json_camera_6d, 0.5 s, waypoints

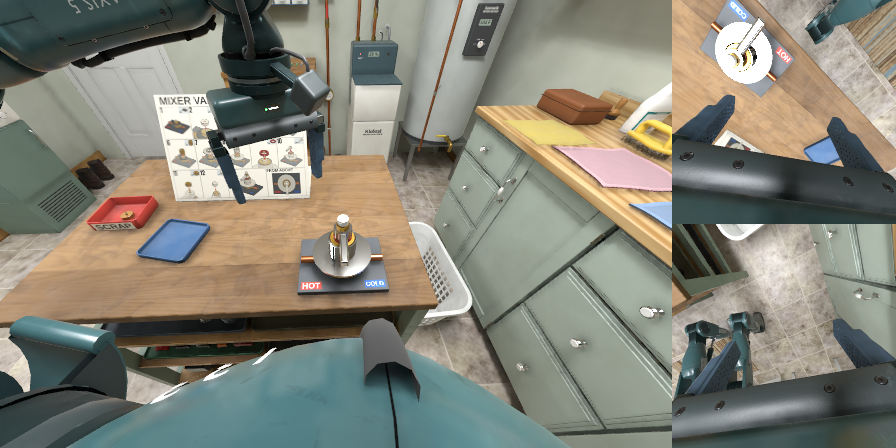R 480 60 238, 0 70 72, 99 12 -12, 110. L -82 -64 335, 0 70 71, -85 37 -37, 110. Base. Head 10 46. Camera 468, 0 -70 -72
{"right": {"position": [0.480, 0.060, 0.238], "rotation": [0.168, -0.706, 0.688, 0.986, 0.121, -0.117], "gripper": 0.110}, "left": {"position": [-0.082, -0.064, 0.335], "rotation": [0.526, 0.607, -0.596, -0.851, 0.372, -0.372], "gripper": 0.110}, "base": [0.000, 0.000, 0.000], "head": [0.169, 0.798]}

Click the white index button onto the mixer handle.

{"done": true}
